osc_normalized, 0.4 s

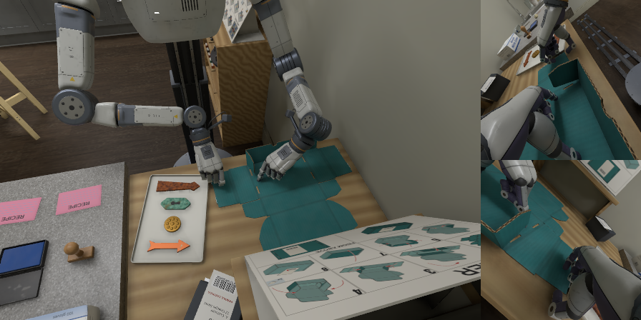R 432 32 3, 12 3 -99, 98 19 12, 25, tips 17 19 106, 16 75 108, 7 44 74, -10 40 66, -22 39 59. L 460 230 12, 1 2 -100, -22 98 2, 72, tips 16 11 123, 14 -108 123, 6 -43 74, -10 -41 66, -22 -40 59. Base. Camera 899 -7 747, -57 15 -81, 23 97 2

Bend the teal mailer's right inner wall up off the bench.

[0.061, 0.003, -0.024, 0.000, 0.000, 0.000, 0.45, 0.000, -0.001, 0.009, 0.000, 0.000, 0.000, 0.000, 0.000, 0.000, 0.000, 0.000, 0.000, 0.000, 0.000, 0.000, 0.000, 0.000, 0.000, 0.000, 0.000, 0.000, -0.19, 0.000, 0.000, 0.000, 0.005, 0.013, 0.007, 0.000, 0.000, 0.000, 0.000, 0.000, 0.000, 0.000, 0.000, 0.000, 0.000, 0.000, 0.000]
